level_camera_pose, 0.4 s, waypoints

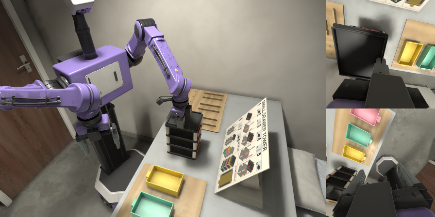R -244 494 432, 0 100 0, -97 0 -24, 94. L 41 596 631, 1 100 2, -37 2 -93, 2. Base. Camera 821, -4 62 79, 100 7 0
R439623358500600500403500476094 L510649408501600502463502407002 B500500500

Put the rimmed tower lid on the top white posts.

L510649408501600502463502407014
